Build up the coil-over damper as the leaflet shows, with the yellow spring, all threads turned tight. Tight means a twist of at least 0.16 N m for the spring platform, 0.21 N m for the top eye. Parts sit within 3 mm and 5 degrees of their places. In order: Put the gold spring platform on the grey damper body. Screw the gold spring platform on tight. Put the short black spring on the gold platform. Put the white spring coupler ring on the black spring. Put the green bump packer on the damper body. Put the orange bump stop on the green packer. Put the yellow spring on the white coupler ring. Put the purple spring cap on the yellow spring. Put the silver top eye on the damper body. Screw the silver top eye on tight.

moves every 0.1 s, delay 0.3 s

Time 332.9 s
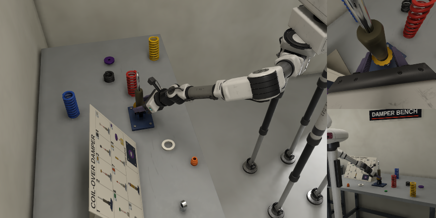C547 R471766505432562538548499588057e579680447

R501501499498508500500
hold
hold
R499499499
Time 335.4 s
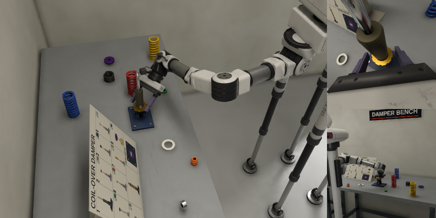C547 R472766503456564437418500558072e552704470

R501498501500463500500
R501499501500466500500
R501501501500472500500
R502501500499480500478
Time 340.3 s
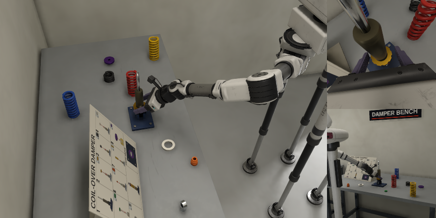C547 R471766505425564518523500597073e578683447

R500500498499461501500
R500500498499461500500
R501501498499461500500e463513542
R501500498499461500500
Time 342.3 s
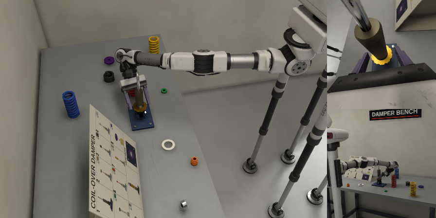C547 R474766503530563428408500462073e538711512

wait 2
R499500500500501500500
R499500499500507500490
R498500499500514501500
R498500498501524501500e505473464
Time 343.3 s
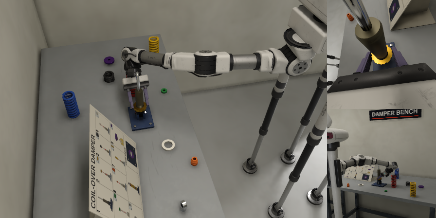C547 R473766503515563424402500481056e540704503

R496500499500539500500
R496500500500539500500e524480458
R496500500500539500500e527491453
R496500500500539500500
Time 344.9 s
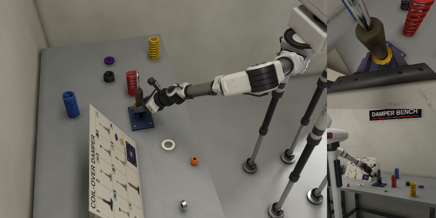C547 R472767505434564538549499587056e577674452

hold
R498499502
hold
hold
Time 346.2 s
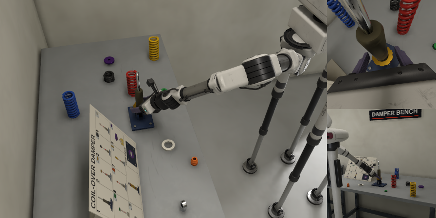C547 R471766506438564546560500580072e576674453

R499499497499461501500e473525514
R500500497500460500500e464510528
R500500497500460500500
R500500498499460501500e460509540
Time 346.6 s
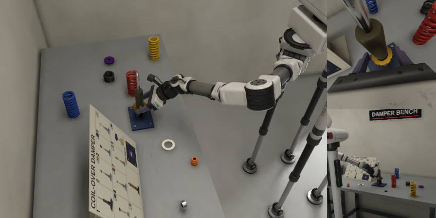C547 R471766505423564504505500600072e576691445

R500500498499460500500
R501500498499460500500
R501500499499459500500
R502501499499459500500e471514550
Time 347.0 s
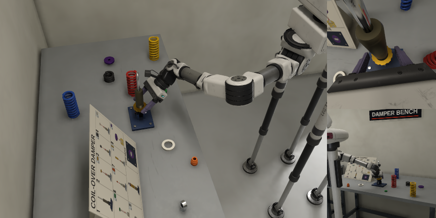C547 R472766503434564461449499586072e561696458

R502501499499460500500e475503553
R502500500499461500500e479493557
R501498501500461500500e483495558
R501498501500463501500
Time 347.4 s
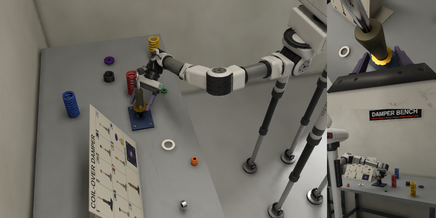C547 R472767503468564430409500542072e548703477

R501499500500466501500
R502501500500473500500
R502500500499480500478
R501500500499489500500
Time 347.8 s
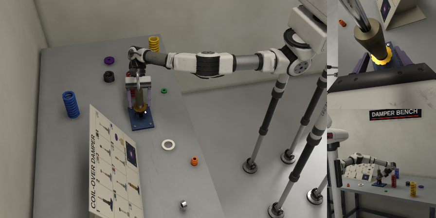C547 R473766503511564424401500486072e540704500

R500500499500496500500
R499499499
hold
hold
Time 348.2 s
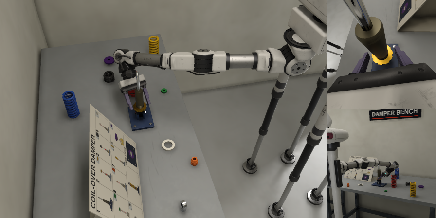C547 R474766503535563431410501456072e538713516

hold
R499500500500505500500e500490490
R499500499500512500490
R498500499500520500500
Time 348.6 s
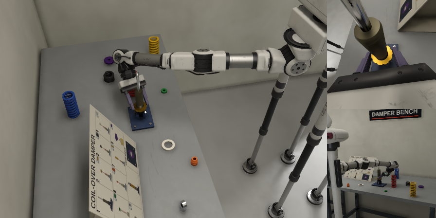C547 R474766503535563431411501455057e538713516

R497500499500527500500
R497500499500533501500
R497500500500537501500
R497500500500538501500
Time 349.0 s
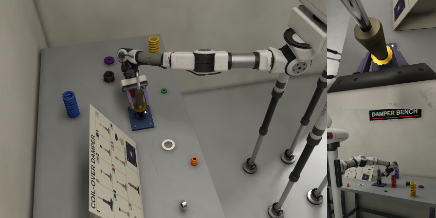C547 R474766503523563426404501471057e539706507

R497499500500538500500
R497500501500539500500
R497500501500539500500e524486455
R497500501500539500500
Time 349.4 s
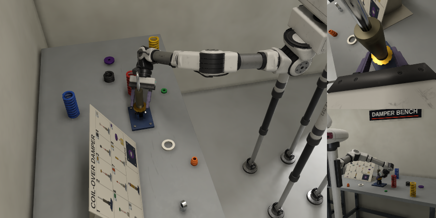C547 R473766503483563425403501523057e544693490

R497500502500539500500e532498449
R497499502500539500500
R498499502500538500500
R498500502500538500500e538506457
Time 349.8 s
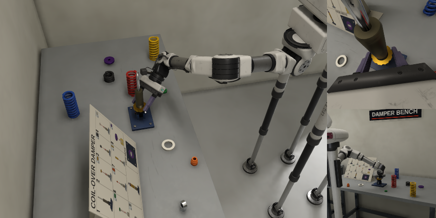C547 R472767503444564446431501572057e554685472

R499500503500539500500e539515458
R499500503500539500500e535510468
R500501503500539500500e525495483
R500501504500537500500
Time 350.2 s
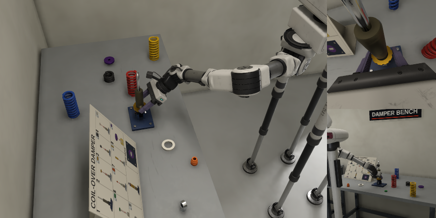C547 R472767504425564485482501598057e569686453

R500501504501533500500
R500500503500528501500e479454541
R500499502500522501500e483477529
R500499502500514500515
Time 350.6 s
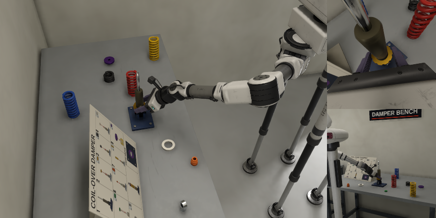C547 R472767505429564529538500592057e579682446

R499499502499506500500e496501503
hold
R499499501
hold
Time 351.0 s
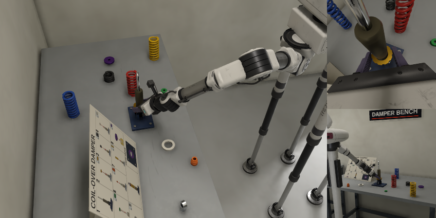C547 R472767506443564551566499575057e572669459

R500501499500500500500
hold
R500500500
hold
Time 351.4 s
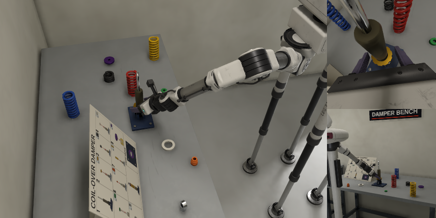C547 R472766506443564552567500574072e572670459

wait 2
R499500500500494500500
R499500499500486500500
R499501499500477500500
R499502499500471500500e520548459
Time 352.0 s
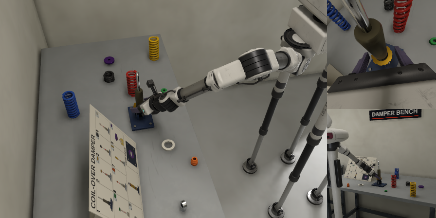C547 R472767506443564552567500574072e572670459

R500500498500466500500e514560464
R499498496500463501500
R498497496500461501500e484538501
R499499496500461500500e471522517
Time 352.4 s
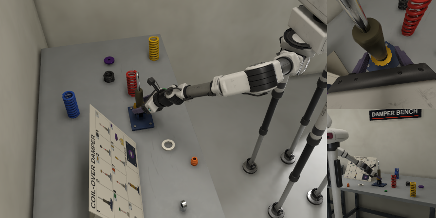C547 R472767506431564532542500591072e578680448

R500500498499461500500e464513527
R500501498499461500500
R500500499499461501500
R501501498499461500500e462512543
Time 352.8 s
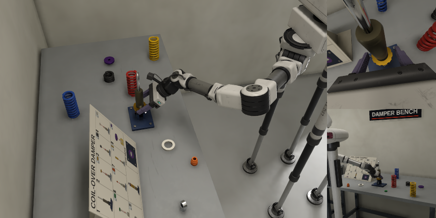C547 R471766504424564491487499599072e573697446

R501501499499461500500
R501500499499461500500e470511545
R502501499499462500500e472500550
R502500500499462500500e475487555
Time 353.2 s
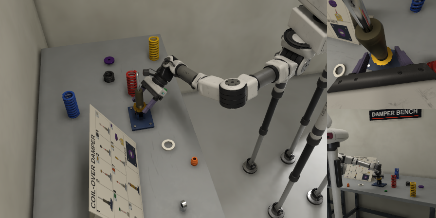C547 R472766503441564451436500576072e557703461

R502499500500462500500e477484559
R502499501500462500500e483494556
R501499501500464500500e487506553
R501499501500467500500
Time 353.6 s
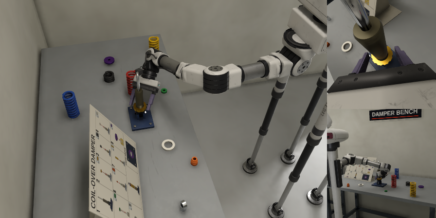C547 R473767502478563426404501529072e545703482

R501499500500474500500
R501500499500483500478
R500500499499491501500
hold
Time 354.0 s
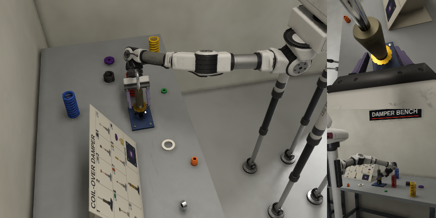C547 R473766503519563425403501476072e539705505

R500500500500500500500
hold
hold
R499499499500501500500
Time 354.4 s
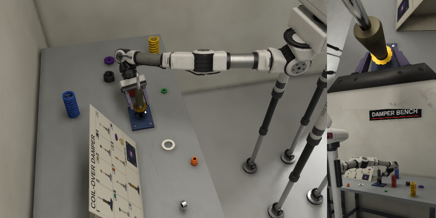C547 R474766503531563429408500460058e538711513

R499499499500506500490
R499499499500513500500
R498499498500523500500
R497499498500531500500
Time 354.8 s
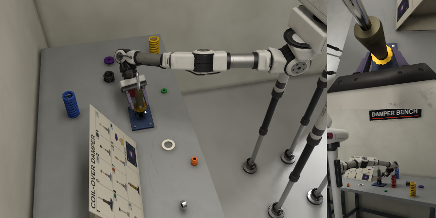C547 R474766503530563429408500461057e538710513

R497499499500536500500
R497499499500538500500
R496499499500539500500
R496499500500539500500
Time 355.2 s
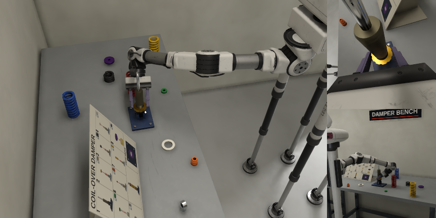C547 R473767503502563423400500497057e540701499

R497500500500539500500e523480459
R497500500500539500500e527491452
R496499501500539500500
R497499501500539500500
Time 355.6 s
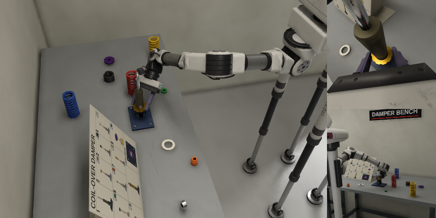C547 R472767503460564434415501552057e548689483

R497499502500539501500e536500455
R497499502500539501500e538508455
R498499502500539501500e538510460
R498499503500539501500
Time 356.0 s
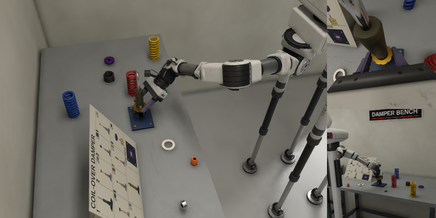C547 R472767504431564467458500591057e560684464

R498500503500539500500e521481490
R499500503500539500500
R499500503500536501500
R499500503500533501500e487473526
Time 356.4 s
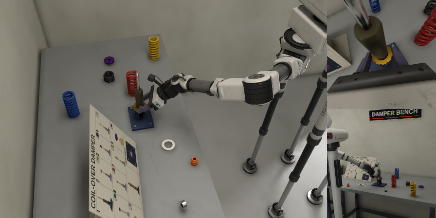C547 R472767505424564511514500599057e576686447

R500499502500526500500
R499499502500518500515
R499499502500510501500
hold
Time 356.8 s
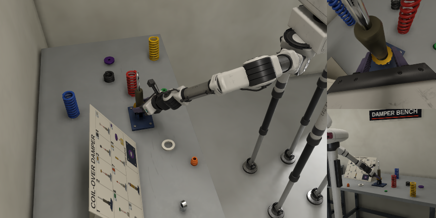C547 R472767505440564548562499578057e575673454

R499499501
hold
hold
hold
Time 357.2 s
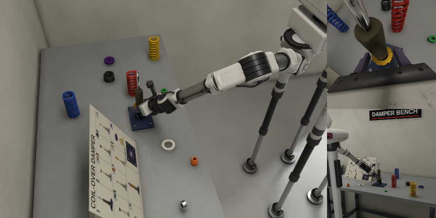C547 R472767506446564555571500570072e572672458

hold
R499500500500493500500
R499500500500485500500
R499500499500476500500
R499501498500469500500
